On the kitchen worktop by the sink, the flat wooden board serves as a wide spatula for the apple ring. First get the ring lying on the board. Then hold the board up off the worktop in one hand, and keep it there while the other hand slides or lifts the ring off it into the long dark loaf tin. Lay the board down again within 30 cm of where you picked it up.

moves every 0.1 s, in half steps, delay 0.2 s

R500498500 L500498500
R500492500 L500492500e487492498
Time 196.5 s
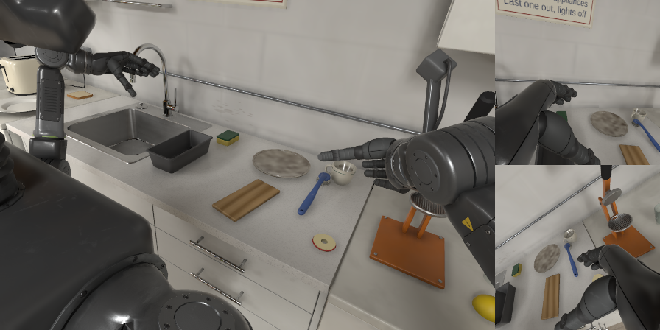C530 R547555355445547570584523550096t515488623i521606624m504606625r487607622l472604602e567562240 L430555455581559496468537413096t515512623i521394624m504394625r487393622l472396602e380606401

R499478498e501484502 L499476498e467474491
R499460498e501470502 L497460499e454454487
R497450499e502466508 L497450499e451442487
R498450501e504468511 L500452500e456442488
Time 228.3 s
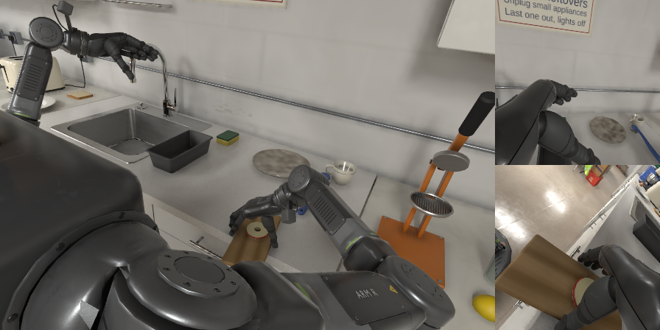C530 R514635389498600501406498533096t515487623i521607624m504608624r488608621l472599605e558586309 L430543456581559496468537413096t515512623i521394624m504394625r487393622l472396602e365590397

Rl499506496
Rt502500500l500502498
hold
Rt501500500
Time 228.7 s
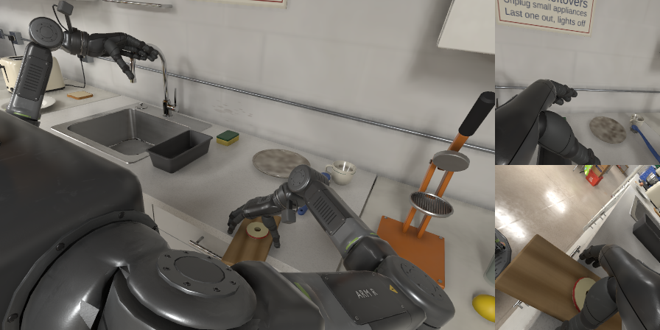C530 R514635389498600501406498533096t515483620i521611621m504612623r488612619l472609599e558586309 L430543456581559496468537413096t515512623i521394624m504394625r487393622l472396602e365590397

R501496497t499500500
Rl499502498
R501494497e504492502
R501486497t499500500
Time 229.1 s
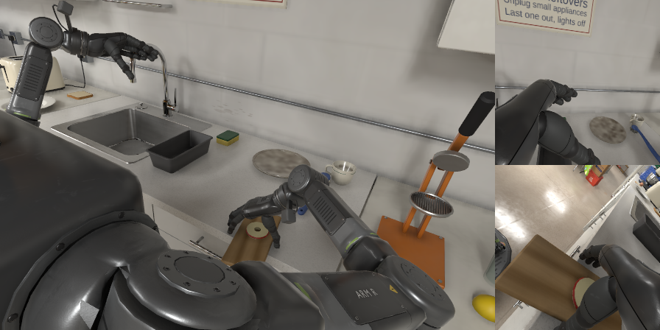C530 R514635389498600501406498533096t516483620i521611621m504612623r488612619l473606601e558586309 L430543456581559496468537413096t515512623i521394624m504394625r487393622l472396602e365590397

R501478497l500502498
R501474497
R501476497
R501482497l499504497
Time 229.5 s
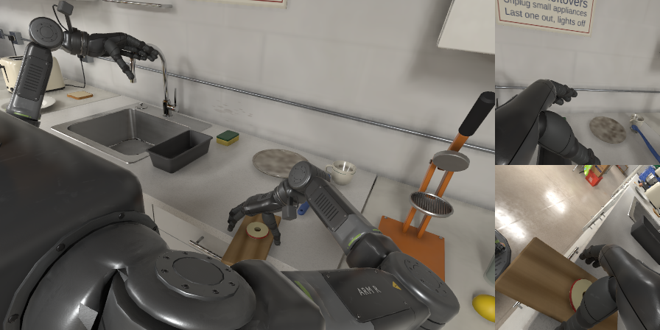C530 R514632389498600501406498533096t515483620i521611621m504612623r488612619l473605602e559584309 L430543456581559496468537413096t515512623i521394624m504394625r487393622l472396602e365590397

hold
hold
Rl499502498
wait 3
R499500498l499502498
hold
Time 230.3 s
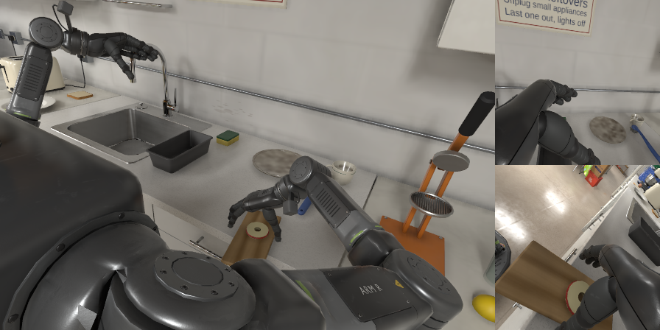C530 R514630389498600501406498533096t515483620i521611621m504612623r488612619l473605602e559583309 L430543456581559496468537413096t515512623i521394624m504394625r487393622l472396602e365590397

hold
Rl500503498
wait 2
Lm500501500
Li498500500m500515500r500508501l500501501
Li496500500m500547485r500538496l502520507
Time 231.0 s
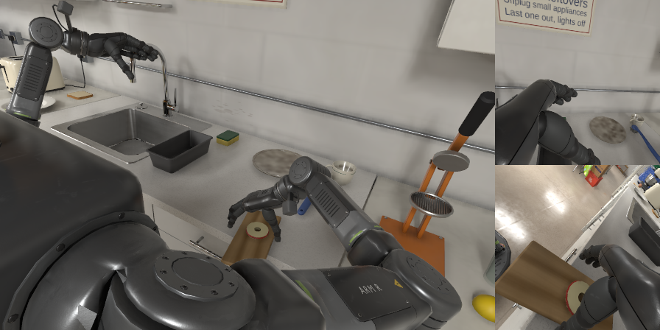C530 R514630389498600501406498533096t515483620i521611621m504612623r488612619l473605602e559583309 L430543456581559496468537413096t515512623i521394624m504394625r487393622l472396602e365590397

Li495500500m501555465r502563471l505552498
Lm502543453r502555450l507563471
Li498500500m502519463r502528451l505543452
Lr501505472
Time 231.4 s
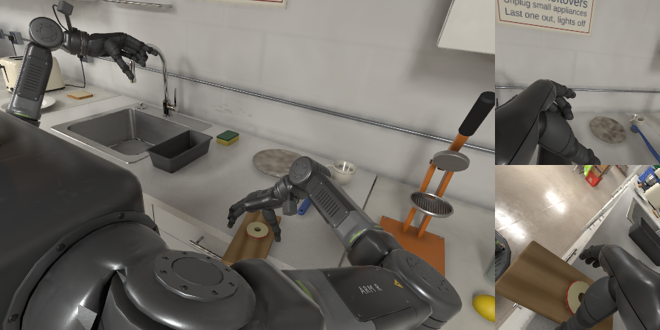C530 R514630389498600501406498533096t515483620i521611621m504612623r488612619l473605602e559583309 L430543456581559496468537413077t515512623i517395624m505446602r488446607l475433607e365590397

Ll501500484
Lr500500497l501500498
R501492497 Lt500495501i499505501r500500498l500499497
R501480497500498500500 Lt500489501i499511501l500499497
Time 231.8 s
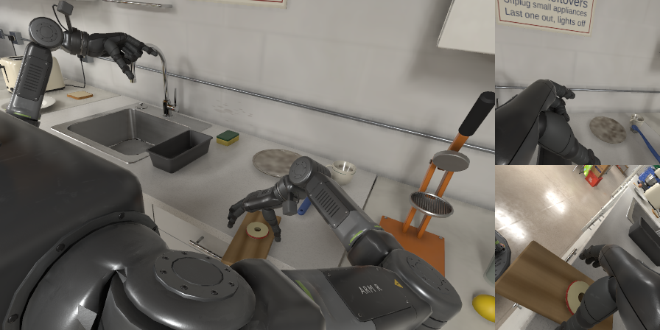C530 R514630389498600501406498533096t515483620i521611621m504612623r488612619l473605602e559583309 L430543456581559496468537413071t515512623i516395624m506457575r490460568l479462562e365590397

R507472492503492498500t500506503i500496503m500493502r500494503l499495503 Lt500488501i500512501
R514474480507484492500t500511504i500490504m500488502r500488502l499491505 Lt500489500i500506501
R524482470511476487500t500512504i500488504m500488502r500488502l499490505 Lt500495500i500505499
R529488463513470483500t500511502i500489502m500490501r500489500l500490504 Lt500496500i500505500
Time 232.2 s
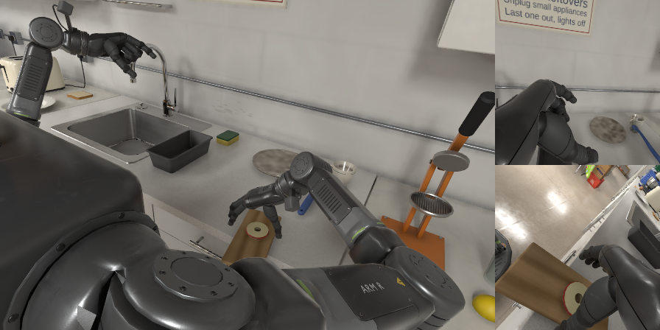C530 R514627388499600502405498530096t515485622i521610622m504608624r488609621l473602604e560582309 L430543456581559496468537413054t515501624i515406625m506457574r490460566l479461560e365590397

R533494461515468482500i500492500m500489500r500489500l500490503 Lt500488500i501515500m500500498r500500498l500500498
R533498461515468482500t500503500i500489500m500488500r500488500l500490502 Lt500497500i500502500m500499500r501500500l500500499
R533500461513466483500t500506499i500488500m500488500r500487500l500488501 Lt500502499i500497499r500500501l501500500
R533500461513466483500t500510499i500487500m500488500r500488500l500488500 Lm500500501r500500501l500500501
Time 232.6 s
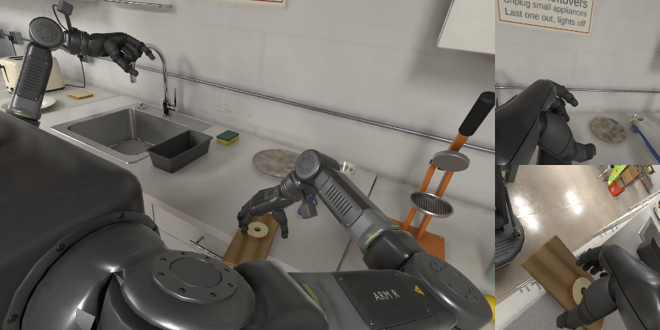C530 R521625382509599513401508511081t515498625i521595625m504593625r488593621l472589609e563579304 L430543455581559496468537413040t515492624i515416626m506457574r490460565l478461559e365590397

R533498461515466482500t500511500i500488500m500488500r500488500l500496500 Ll500500501
R533498461515468482500t500512500i500488500m500489500r500490500l500496500e518482462 Li500499500
R533498461515468482500t500512500i500495500m500495500r500495500
R534498462515468482500t500511500i500495500m500496500r500497500
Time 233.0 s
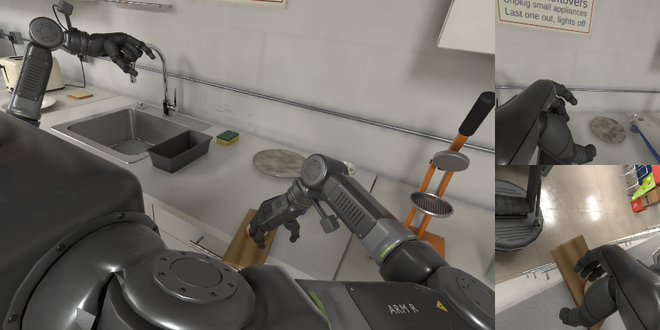C530 R527625375516595526403520488056t515508624i521579625m504578625r488578621l472578609e566577297 L430543456581559496468537413048t515496623i515410624m506456574r490460566l478461560e365590397

R531502462515466482500t500502500
R529502463517468481500t500505499i500494499m500496499
R525504463519470480500t500503500i500499500m500499500 L504500495501500502500
R521506465519472477500t500505500i500498500 L509502492503502505500
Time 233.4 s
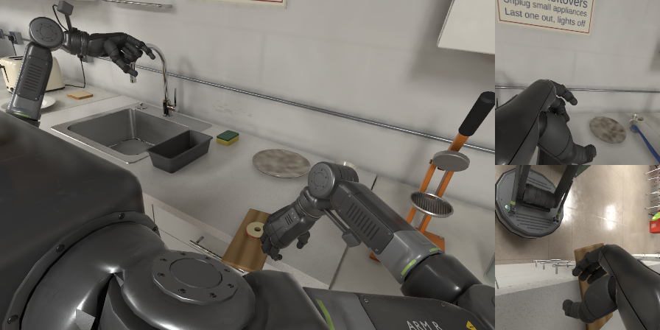C530 R534625368521589540411534470040t515518624i521573625m504573625r488574621l472575610e570574289 L430543455581559496468537413048t515496623i515410625m506456574r490460566l478461560e365590397

R516508468519474477500t500500501i500502501 L518510487509504511500
R514510471522476478500t499500500i500501500 L531518482514508517500
R510512473525476479500t500499500 L543528478518510524500
R508514474527478478500 L550534474520512528500
